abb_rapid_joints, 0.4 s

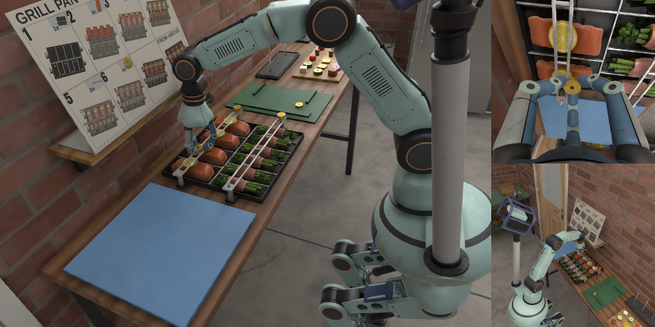R joints -9 20 82 0 61 -141, 539 88 92, 9 5 -100, -86 51 -5, 21, tips 0 -19 146, 16 9 146, -16 9 146. Torso joints 147. Base. Camera 47 810 692, 34 -71 -62, -93 -36 -10
MoveAbsJ [-8.7,19.9,82.0,0.1,61.4,-140.9], vmax, fine, tool0;
g_MoveTo 20.9;
Set_thumb [0.0,-19.0,146.3];
Set_index [15.7,8.6,146.4];
Set_middle [-15.9,9.0,146.1];
Set_torso [146.6];
Set_base [0.0,0.0,0.0];

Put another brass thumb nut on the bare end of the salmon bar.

MoveAbsJ [-16.0,26.6,71.0,-4.3,66.0,-165.0], vmax, fine, tool0;
g_MoveTo 6.2;
Set_thumb [0.0,-4.0,139.0];
Set_index [-1.6,-3.9,136.3];
Set_middle [0.9,-1.7,136.2];
Set_base [0.1,0.1,0.0];
